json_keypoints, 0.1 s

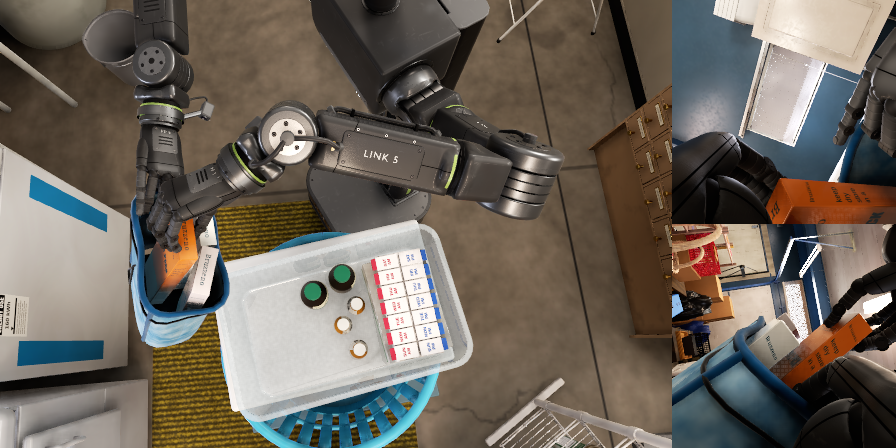R 541 156 1440, 69 39 -61, -3 86 52, 12, tips 15 22 106, 18 44 103, 4 49 102, -12 56 101, -29 100 76. L 514 248 1536, 59 31 -75, -80 34 -49, 19, tips 13 -21 105, 18 -52 106, 4 -52 105, -10 -51 102, -23 -48 92. Camera 400 470 2136, -11 -21 -97, -86 50 -1
{"right": {"points": [458.8, 109.4, 1513.2, 541.6, 142.6, 1431.4, 540.8, 170.1, 1448.0], "thumb": [15.1, 21.7, 105.9], "index": [18.5, 43.8, 103.4], "middle": [4.0, 49.2, 101.8], "ring": [-12.1, 56.4, 100.8], "little": [-29.4, 100.1, 75.9]}, "left": {"points": [443.9, 210.6, 1625.9, 498.9, 254.2, 1526.7, 529.8, 241.0, 1545.6], "thumb": [13.2, -20.7, 104.8], "index": [17.8, -51.9, 105.6], "middle": [4.1, -51.8, 104.8], "ring": [-10.4, -51.4, 102.4], "little": [-23.4, -48.1, 91.8]}}

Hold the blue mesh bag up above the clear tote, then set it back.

{"right": {"points": [459.2, 109.2, 1513.2, 542.1, 147.9, 1434.8, 541.5, 165.2, 1445.4], "thumb": [14.8, 36.0, 102.4], "index": [18.3, 42.5, 102.9], "middle": [3.3, 44.5, 99.1], "ring": [-11.1, 52.6, 99.4], "little": [-29.3, 100.2, 75.9]}, "left": {"points": [468.0, 206.2, 1590.2, 526.9, 247.7, 1493.6, 546.0, 239.6, 1504.6], "thumb": [13.1, -39.6, 99.6], "index": [17.2, -42.2, 102.0], "middle": [4.2, -46.2, 102.3], "ring": [-10.1, -48.8, 101.4], "little": [-23.3, -48.3, 91.8]}}
